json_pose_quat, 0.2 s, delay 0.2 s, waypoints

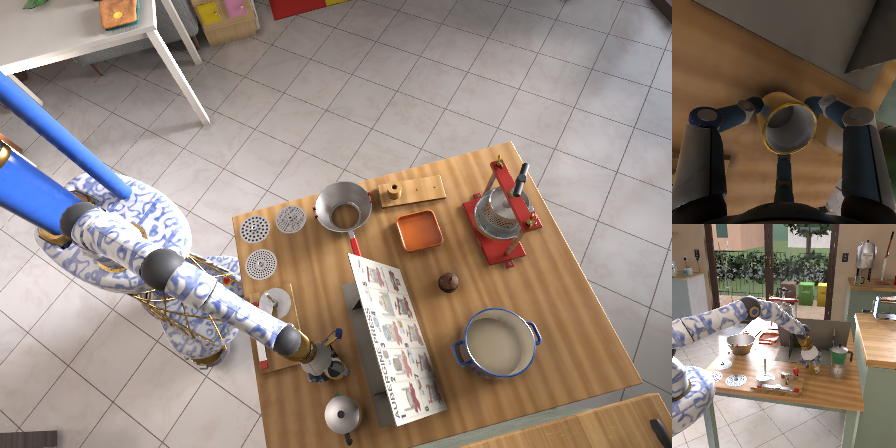R 774 -6 39, 41 2 -91, 53 -82 22, 54, tips 0 -35 146, 30 17 146, -31 18 146. Base. Camera 951 -51 1264, -28 33 -90, 88 46 -11
{"arm": {"position": [0.774, -0.006, 0.039], "rotation": [0.051, 0.932, 0.294, 0.204], "gripper": 0.054, "thumb": [0.000, -0.035, 0.146], "index": [0.030, 0.017, 0.146], "middle": [-0.031, 0.018, 0.146]}, "base": [0.000, 0.000, 0.000]}

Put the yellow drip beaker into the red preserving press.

{"arm": {"position": [0.761, -0.002, 0.109], "rotation": [0.052, 0.933, 0.295, 0.200], "gripper": 0.039, "thumb": [0.000, -0.025, 0.143], "index": [0.019, 0.011, 0.143], "middle": [-0.018, 0.011, 0.142]}, "base": [0.000, 0.000, 0.001]}
